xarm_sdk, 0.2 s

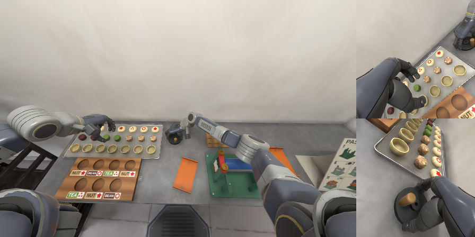R 553 23 835, 0 0 -100, 16 99 0, 76, tips 15 4 126, 23 95 126, 6 95 125, -10 41 64, -21 39 57. L 401 305 1102, 0 0 -100, -98 18 0, 40, tips 15 -19 125, 24 -75 126, 6 -75 125, -10 -40 66, -21 -39 60. Base. Head 0 48. Camera 112 2 1529, 67 0 -75, 0 -100 0
right.set_servo_cartesian([553.4, 22.8, 834.7, 180.0, 0.0, 171.1])
right.set_gripper_position(675)
right.move_thumb(15.2, 3.8, 125.8)
right.move_index(23.4, 95.3, 126.4)
right.move_middle(6.1, 94.8, 125.3)
right.move_ring(-9.6, 40.5, 63.6)
right.move_little(-21.1, 38.9, 57.2)
left.set_servo_cartesian([401.3, 305.0, 1102.2, -179.9, -0.1, -100.2])
left.set_gripper_position(357)
left.move_thumb(15.1, -19.3, 124.5)
left.move_index(23.6, -74.7, 125.5)
left.move_middle(5.8, -74.7, 125.4)
left.move_ring(-9.8, -40.2, 65.9)
left.move_little(-21.4, -39.0, 59.5)
base.move(0.0, 0.0, 0.0)
head.move(0.1, 48.1)

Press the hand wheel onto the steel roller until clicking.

right.set_servo_cartesian([553.5, 21.4, 843.8, 179.9, -0.3, 170.8])
right.set_gripper_position(542)
right.move_thumb(20.2, 63.8, 109.5)
right.move_index(21.4, 61.4, 124.4)
right.move_middle(6.1, 63.4, 119.4)
right.move_ring(-9.7, 40.6, 61.3)
right.move_little(-20.0, 39.7, 55.0)
left.set_servo_cartesian([401.6, 305.1, 1102.1, -179.9, 0.0, -100.2])
left.move_thumb(14.9, -19.4, 124.5)
left.move_index(23.6, -75.0, 125.5)
left.move_middle(5.8, -75.2, 125.4)
left.move_ring(-9.8, -40.1, 65.1)
left.move_little(-21.3, -39.0, 59.0)
base.move(0.1, -0.2, 0.0)
